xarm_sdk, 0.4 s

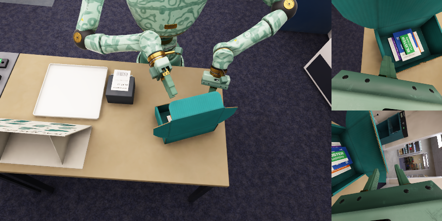R 542 -82 1022, 91 25 -33, 35 0 94, 44. L 508 108 861, 49 -22 -84, -41 -91 0, 0. Base. Camera 971 -242 1745, -44 15 -88, 20 98 6
right.set_servo_cartesian([542.4, -81.9, 1022.3, 109.6, -5.1, 103.3])
right.set_gripper_position(341)
left.set_servo_cartesian([508.0, 107.8, 861.5, -179.8, -32.4, -24.1])
left.set_gripper_position(0)
base.move(0.0, 0.0, 0.0)

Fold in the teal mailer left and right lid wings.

right.set_servo_cartesian([565.6, -121.3, 1059.4, 133.2, -20.2, 88.3])
left.set_servo_cartesian([532.6, 134.4, 927.9, -179.0, -30.2, -30.0])
left.set_gripper_position(337)
